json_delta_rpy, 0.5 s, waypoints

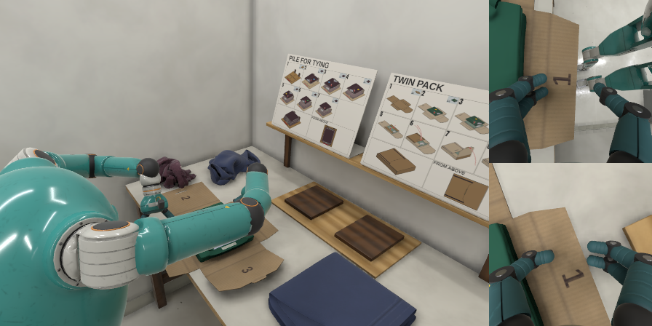R 675 -4 22, 27 38 -89, 84 -54 2, 44, tips 0 -31 129, 12 30 130, -12 31 131. L 306 62 48, -22 -43 -87, -96 24 13, 70, tips 0 44 144, 12 -43 145, -12 -43 145. Base. Camera -79 -715 757, 63 62 -47, 70 -72 -1

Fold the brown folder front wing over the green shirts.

{"right": {"position": {"x": 2.4, "y": -0.5, "z": -15.4}, "thumb": {"thumb_x": 0.0, "thumb_y": 0.1, "thumb_z": 0.0}, "index": {"index_x": 0.0, "index_y": 0.6, "index_z": -0.1}, "middle": {"middle_x": 0.0, "middle_y": 0.3, "middle_z": -0.1}}, "left": {"position": {"x": 5.6, "y": 0.4, "z": -20.9}, "rotation": {"roll": -0.4, "pitch": 0.2, "yaw": 0.1}, "grip": 0.56, "thumb": {"thumb_x": 0.0, "thumb_y": -0.4, "thumb_z": 0.4}, "index": {"index_x": 0.0, "index_y": -0.4, "index_z": 0.0}, "middle": {"middle_x": 0.0, "middle_y": -0.4, "middle_z": 0.0}}}
